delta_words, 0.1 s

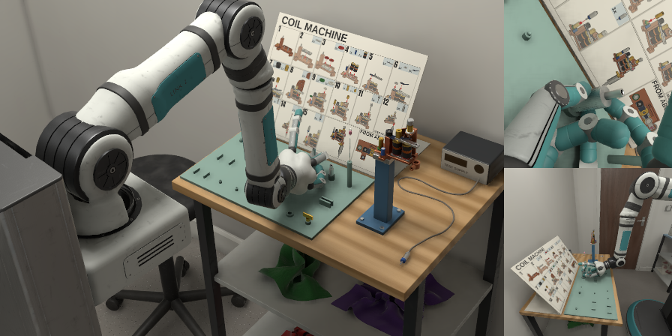R 64 1128 1554, 41 35 84, 90 0 -44, 23, tips 0 -8 147, 111 -37 129, 14 22 146, -14 20 146, 20 7 93. Base. Camera 1162, -4 59 81, 100 6 0

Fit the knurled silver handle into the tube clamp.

R up 10 tipaway 0 close 15t500521486i500500500m493486493r509487492l500500500 B500500500
